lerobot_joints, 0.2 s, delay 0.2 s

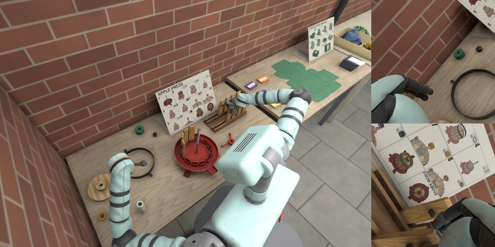R joints 106 108 -128 107 -142 43 -136, 439 -567 142, -7 -28 -96, 97 -23 0, 8, tips 13 27 105, 18 48 106, 4 48 106. L joints 56 34 -9 112 97 -136 75, 528 168 270, -3 -4 -100, -94 34 1, 81, tips 13 10 103, 18 -89 104, 3 -90 105. Torso joints 221. Base. Camera 63 346 1092, 41 -50 -76, -75 -66 3
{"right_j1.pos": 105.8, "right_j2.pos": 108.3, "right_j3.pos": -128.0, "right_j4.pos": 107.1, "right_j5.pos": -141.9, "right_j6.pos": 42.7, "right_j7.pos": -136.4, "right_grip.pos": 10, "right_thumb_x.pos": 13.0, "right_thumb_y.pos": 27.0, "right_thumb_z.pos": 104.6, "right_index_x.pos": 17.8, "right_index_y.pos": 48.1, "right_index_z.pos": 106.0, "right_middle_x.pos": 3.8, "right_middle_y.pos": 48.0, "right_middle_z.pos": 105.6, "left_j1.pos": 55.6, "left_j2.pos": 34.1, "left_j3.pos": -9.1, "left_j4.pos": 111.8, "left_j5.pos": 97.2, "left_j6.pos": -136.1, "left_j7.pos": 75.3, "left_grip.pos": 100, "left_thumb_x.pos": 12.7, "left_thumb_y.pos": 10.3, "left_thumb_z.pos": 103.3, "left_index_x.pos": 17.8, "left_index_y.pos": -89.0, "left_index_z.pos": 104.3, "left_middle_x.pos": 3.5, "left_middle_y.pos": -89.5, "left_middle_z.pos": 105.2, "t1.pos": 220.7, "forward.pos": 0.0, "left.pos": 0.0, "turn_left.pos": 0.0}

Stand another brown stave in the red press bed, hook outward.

{"right_j1.pos": 105.8, "right_j2.pos": 108.2, "right_j3.pos": -128.0, "right_j4.pos": 107.0, "right_j5.pos": -141.9, "right_j6.pos": 42.6, "right_j7.pos": -136.3, "right_grip.pos": 0, "right_thumb_x.pos": 13.7, "right_thumb_y.pos": 38.0, "right_thumb_z.pos": 100.5, "right_index_x.pos": 16.9, "right_index_y.pos": 42.0, "right_index_z.pos": 102.6, "right_middle_x.pos": 3.3, "right_middle_y.pos": 45.5, "right_middle_z.pos": 103.4, "left_j1.pos": 55.6, "left_j2.pos": 34.1, "left_j3.pos": -9.1, "left_j4.pos": 111.8, "left_j5.pos": 97.2, "left_j6.pos": -136.1, "left_j7.pos": 75.3, "left_grip.pos": 100, "left_thumb_x.pos": 12.7, "left_thumb_y.pos": 10.3, "left_thumb_z.pos": 103.3, "left_index_x.pos": 17.8, "left_index_y.pos": -89.0, "left_index_z.pos": 104.3, "left_middle_x.pos": 3.5, "left_middle_y.pos": -89.5, "left_middle_z.pos": 105.2, "t1.pos": 220.7, "forward.pos": 0.0, "left.pos": -0.1, "turn_left.pos": 0.0}
